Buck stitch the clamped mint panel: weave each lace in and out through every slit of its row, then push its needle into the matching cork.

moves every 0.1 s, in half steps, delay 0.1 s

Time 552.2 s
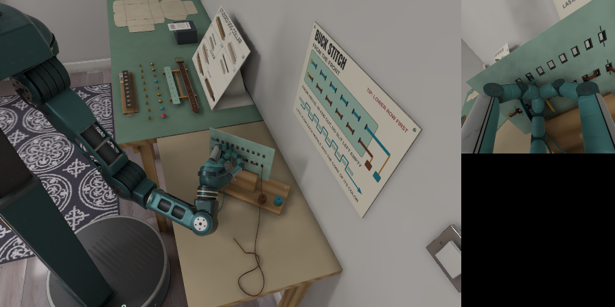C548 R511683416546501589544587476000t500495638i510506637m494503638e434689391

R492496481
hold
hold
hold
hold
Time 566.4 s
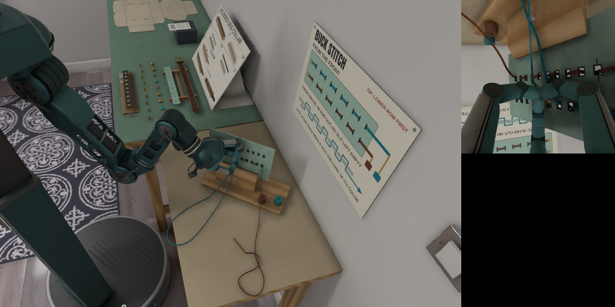C548 R515682410576551540487452587000t500495637i510506637m493504637e429695408

R498528486t500504498i496498498
R501522490m505497497
R500512496
Rt500504498i498499499m505497498
R500502500
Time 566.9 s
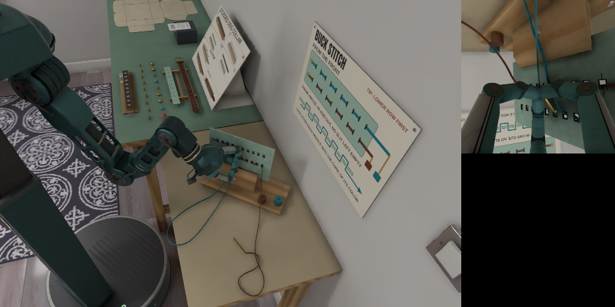C548 R515686407576552540488452587000t500494638i509505636m493504638e426697408

hold
Rt500504497
hold
hold
hold
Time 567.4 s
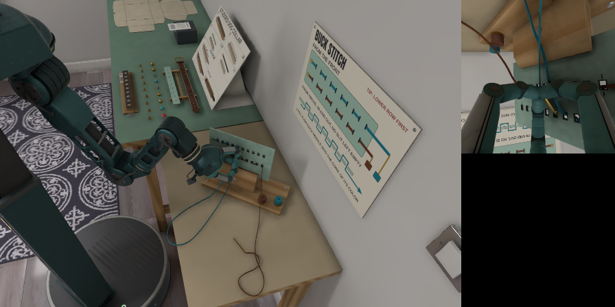C548 R515686407576552539488452587000t500494639i509505637m493504639e426697408

hold
R500504500m504497497
R500506498
R498508496
R498506496
hold
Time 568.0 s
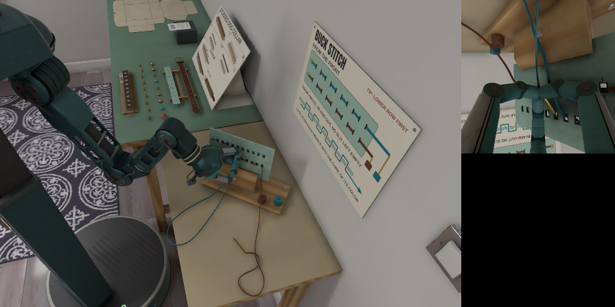C548 R515687407576552539488452587000t500494639i509505637m493504638e425697408

hold
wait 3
Rt500503497
hold
hold
Rt500505497i498499499m505497497
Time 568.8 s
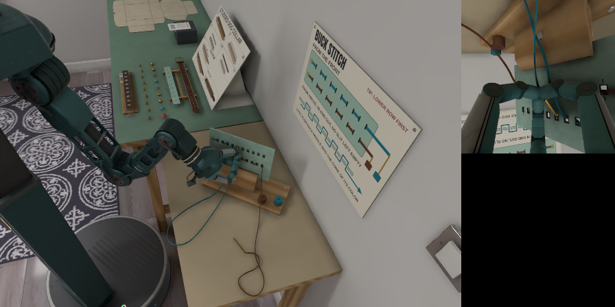C548 R515687406576552539488452587000t500494638i509505636m493504638e425697407

Rt500506496i496498497m507496495
Rm508496495
Rt500506496i496498497
R500496500m508496495
R500488502502498498500
R500480502505496494500t500506495
R498476502509494491500i496497497m508495494
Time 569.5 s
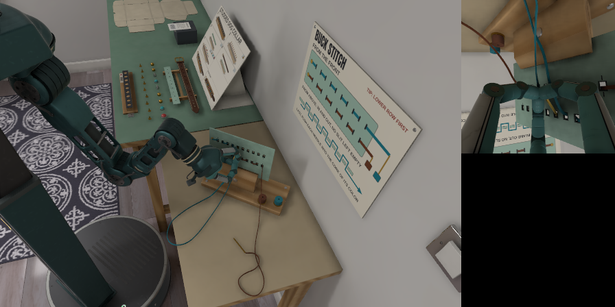C548 R515686407576551541486451586000t500495638i508505636m493504638e425697407

R499476506511494491500
R501478508511494491500
R503480510509494491500
R503484510507496491500t500507495i495497496
R503488510505496492500
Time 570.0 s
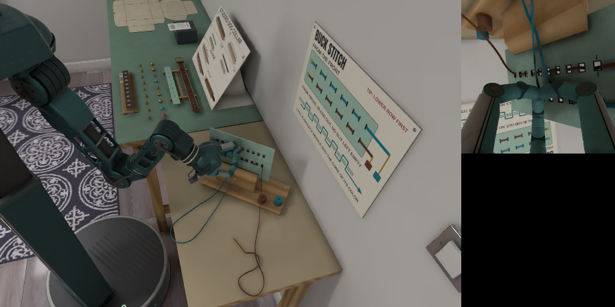C548 R515680409577541549478446581000t500495638i508505636m493504638e425697405

R501492508505496494500
R501492506504496496500m509495493
R503492506504498496500
R503492506504498496500i494497496
R501492506502498496500
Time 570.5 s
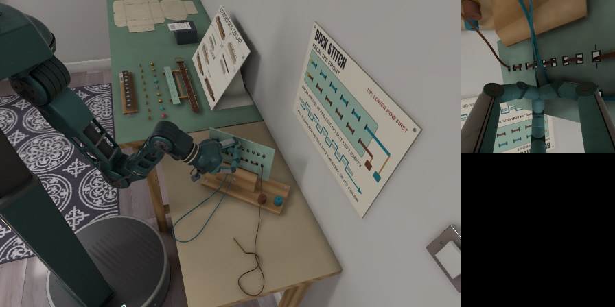C548 R516677411578535552473443578000t500495638i508505636m493504638e425697405

R501490506
R501490506m510494493
Ri495497496m509495494
R500496502t500506495i496498497m508495494
Rt500507495i495497496
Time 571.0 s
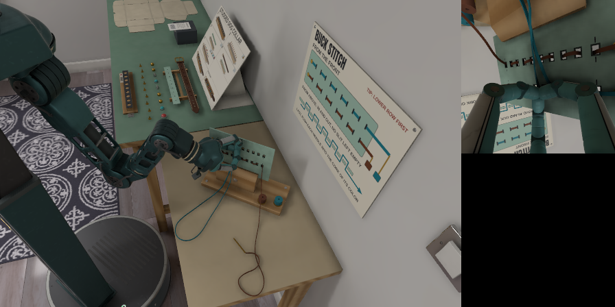C548 R516675412578534553472443577000t500495638i508505636m493504638e425697405

Ri494497496m509495493
Rt500508494i494496495m510494492
hold
Rt500507494
Rt500503496i497498497m506497495
Rt500495498i502501499m498501497
Rt500490498i506503500m493504498
Rt500491499i507504501m493504499
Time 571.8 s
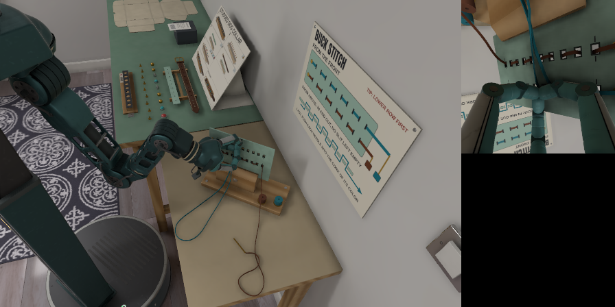C548 R516675412578534553472443577000t500493637i508505635m493504637e425697405

R500500502i507504502
Ri506504503
Ri506503503
Ri506503503
hold
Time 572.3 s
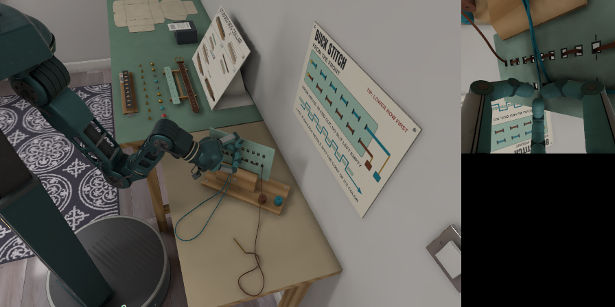C548 R516675411578534553472443577015t500484636i513507635m486508636e426697405

R500502504i505503504
R496504496i505503504
R491506487
R488504483
R484500478i498499499
R479494472i497498498
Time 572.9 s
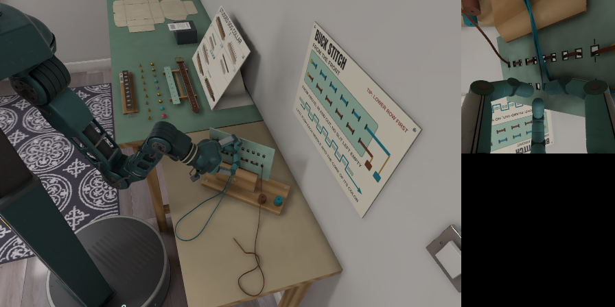C548 R514675409578534553472443577019t500484636i518510639m486508636e425697404

R477484469502502498500
R494464477502512496500
R518444486505522492500i499499499
R533422489511534489500
R539406488518544484500
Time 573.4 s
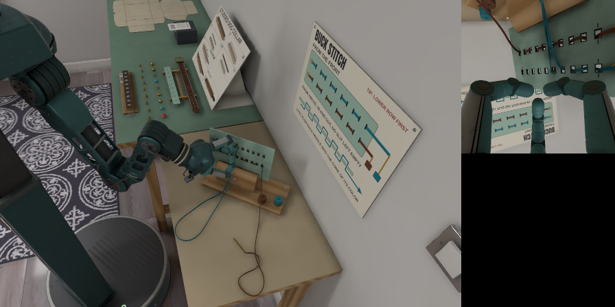C548 R513668403583530547477442578016t500484636i515509637m486508636e427696402

R541404490526550481500
R539410492534550480500
R535424496538548480500
R530438499540548482500
R528454501542548482500
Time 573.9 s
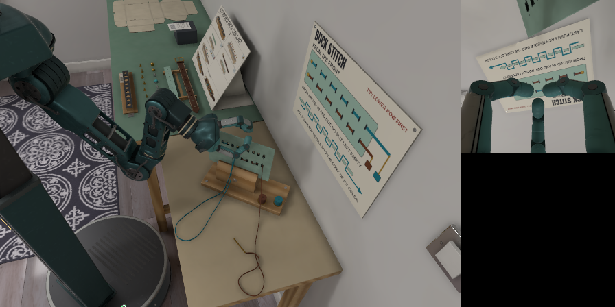C548 R523644399599508512498425566016t500484636i514508636m486508636e441688407

R528466505542548482500
R525480509542548482500
R523488512542548482500
R518502518540548482500
R515512526540550482500
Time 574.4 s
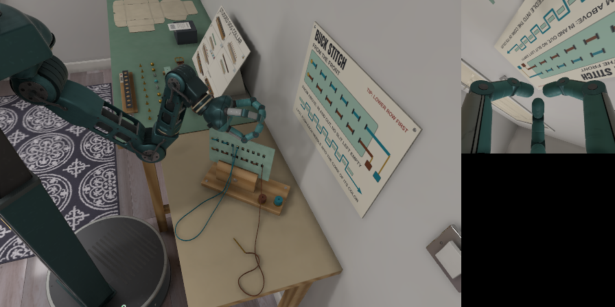C548 R530635400595496468506405531016t500484636i514508636m486508636e449681421

R513522534538552480500
R510532541534552480500
R505546549532552479500
R500556554531554477500
R496566558529554475500
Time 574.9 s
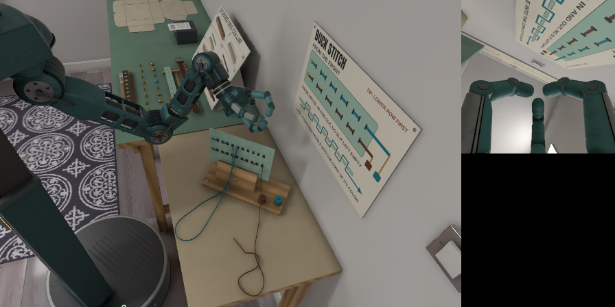C548 R533643408568498427495400498016t500484636i514508636m486508636e451676435

R490576559525554472500
R482590556525554472500
R477598550525554472500
R468600539523554474500
R463596528520552478500
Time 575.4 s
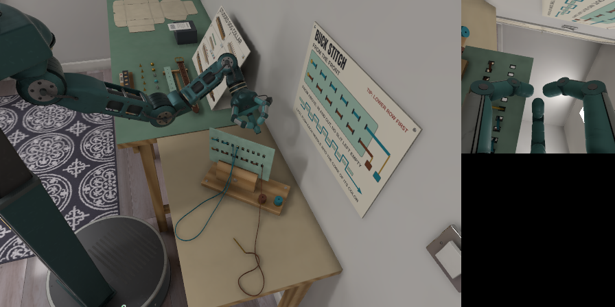C548 R528664422525506403465407485016t500484636i514508636m486508636e453667447

R462580516518546482500
R465562508516538486500
R474544503511528491500
R482528500509518495500
R490512499504510496500
